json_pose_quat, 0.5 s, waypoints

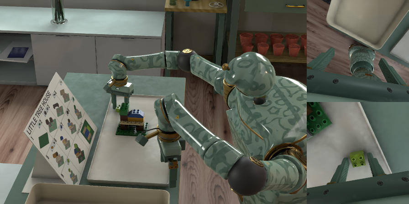R 512 -601 814, 0 1 -100, 85 -53 0, 46. L 462 163 1059, 0 0 -100, 0 -100 0, 110. Base. Camera 720 1307 2002, -16 -84 -52, -98 18 1
{"right": {"position": [0.512, -0.601, 0.814], "rotation": [0.003, -0.874, -0.486, -0.001], "gripper": 0.046}, "left": {"position": [0.462, 0.163, 1.059], "rotation": [0.000, 1.000, 0.000, 0.000], "gripper": 0.110}, "base": [0.000, 0.000, 0.000]}

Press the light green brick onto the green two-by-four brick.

{"right": {"position": [0.512, -0.600, 0.814], "rotation": [0.001, -0.874, -0.486, -0.005], "gripper": 0.000}, "left": {"position": [0.462, 0.164, 1.059]}}
